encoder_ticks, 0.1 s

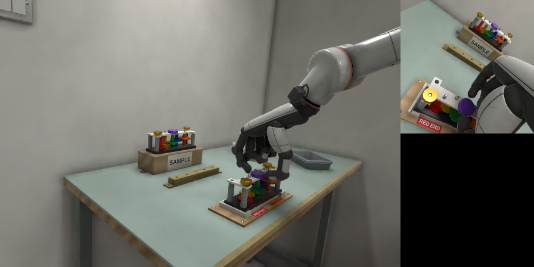R joints -31 -14 125 -8 37 -12, 459 273 871, -1 0 -100, 84 54 0, 24, tips 23 34 154, 24 98 156, 9 62 103, -14 58 87, -31 57 80. Torso joints 302. Base. Camera -83 515 1065, 97 -16 -17, -15 -99 7
1692,1892,3470,1961,2469,1915,24,23,34,154,24,98,156,9,62,103,-14,58,87,-31,57,80,302,0,0,2048

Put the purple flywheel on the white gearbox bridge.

1692,1889,3467,1959,2476,1913,24,23,35,155,24,98,156,8,62,105,-14,58,90,-30,57,83,302,0,0,2048
